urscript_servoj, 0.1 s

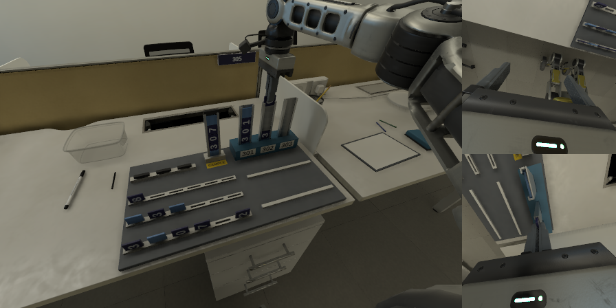R joints 104 31 -103 48 102 -94 -74, 589 -301 215, 0 0 -100, 100 0 0, 3. L joints 143 79 -106 125 120 -113 50, 280 320 303, 0 0 -100, 0 -100 0, 110. Torso joints 321. Base. Head -18 42. Camera 120 -26 461, 71 -23 -67, -31 -95 0
servoj([1.8235, 0.5475, -1.7890, 0.8378, 1.7870, -1.6480, -1.2924]) # right
rq_move(248) # right
servoj([2.4914, 1.3815, -1.8558, 2.1805, 2.0873, -1.9712, 0.8810]) # left
rq_move(0) # left
set_torso([0.321])
set_base([0.000, 0.000, 0.0000])
set_head([-0.3131, 0.7339])

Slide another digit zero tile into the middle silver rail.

rq_move(214) # right
set_base([0.000, 0.000, 0.0004])
